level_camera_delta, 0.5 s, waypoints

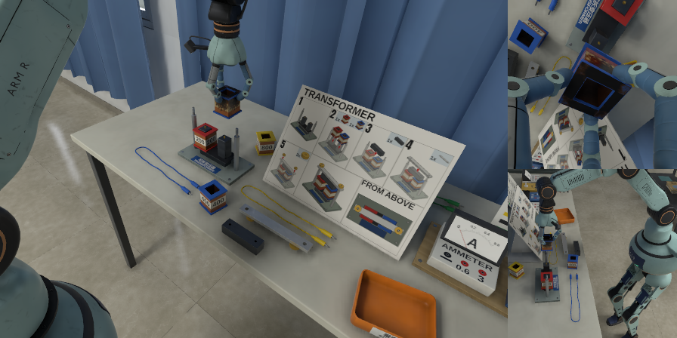R -51 365 750, 0 100 1, 60 -1 80, 49, tips 0 -30 145, 30 15 145, -29 15 146. Base. Camera 1423, 3 63 77, 100 -5 0

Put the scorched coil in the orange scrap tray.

R576460408499493501485t500509497i483494494m517492494 B500500500
